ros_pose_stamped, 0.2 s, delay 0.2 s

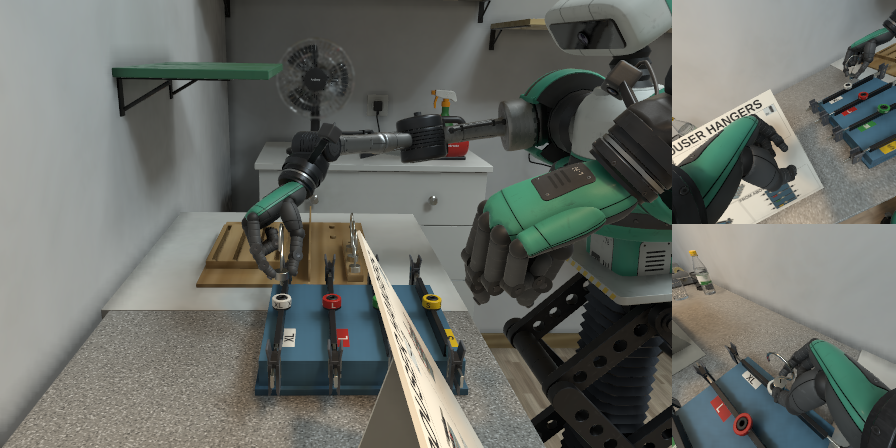R 597 174 116, -21 53 -82, 93 37 0, 8, tips 15 30 124, 15 61 125, 7 45 63, -10 43 56, -22 42 51. L 381 477 217, 3 -25 -97, -100 2 -4, 12, tips 15 -28 124, 15 -66 125, 7 -43 74, -10 -41 66, -21 -40 59. Base. Camera 553 927 421, -4 -95 -30, -100 4 2
right_pose: {position: {x: 0.5966, y: 0.1743, z: 0.1164}, orientation: {x: -0.536, y: -0.789, z: -0.169, w: 0.248}}
right_gripper: {position: 0.0078}
right_thumb: {thumb_x: 0.0152, thumb_y: 0.0304, thumb_z: 0.1238}
right_index: {index_x: 0.0154, index_y: 0.0615, index_z: 0.1247}
right_middle: {middle_x: 0.0065, middle_y: 0.0450, middle_z: 0.0626}
right_ring: {ring_x: -0.0105, ring_y: 0.0426, ring_z: 0.0556}
right_little: {little_x: -0.0221, little_y: 0.0418, little_z: 0.0505}
left_pose: {position: {x: 0.3811, y: 0.4767, z: 0.2174}, orientation: {x: 0.692, y: -0.711, z: 0.103, w: 0.077}}
left_gripper: {position: 0.0123}
left_thumb: {thumb_x: 0.0150, thumb_y: -0.0276, thumb_z: 0.1245}
left_index: {index_x: 0.0152, index_y: -0.0664, index_z: 0.1252}
left_middle: {middle_x: 0.0065, middle_y: -0.0434, middle_z: 0.0738}
left_ring: {ring_x: -0.0097, ring_y: -0.0407, ring_z: 0.0662}
left_little: {little_x: -0.0209, little_y: -0.0395, little_z: 0.0591}
base: {forward: 0.0000, left: 0.0000, turn_left: 0.000}

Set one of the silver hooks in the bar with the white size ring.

right_pose: {position: {x: 0.5990, y: 0.1880, z: 0.1069}, orientation: {x: -0.517, y: -0.801, z: -0.153, w: 0.261}}
right_gripper: {position: 0.0000}
right_thumb: {thumb_x: 0.0162, thumb_y: 0.0421, thumb_z: 0.1204}
right_index: {index_x: 0.0172, index_y: 0.0502, index_z: 0.1212}
right_ring: {ring_x: -0.0107, ring_y: 0.0428, ring_z: 0.0553}
right_little: {little_x: -0.0214, little_y: 0.0409, little_z: 0.0511}
left_pose: {position: {x: 0.3810, y: 0.4766, z: 0.2177}, orientation: {x: 0.692, y: -0.711, z: 0.103, w: 0.077}}
left_gripper: {position: 0.0125}
left_thumb: {thumb_x: 0.0152, thumb_y: -0.0277, thumb_z: 0.1245}
left_index: {index_x: 0.0150, index_y: -0.0663, index_z: 0.1250}
left_middle: {middle_x: 0.0064, middle_y: -0.0436, middle_z: 0.0738}
left_ring: {ring_x: -0.0097, ring_y: -0.0407, ring_z: 0.0658}
left_little: {little_x: -0.0215, little_y: -0.0395, little_z: 0.0584}
base: {forward: 0.0000, left: 0.0002, turn_left: 0.000}
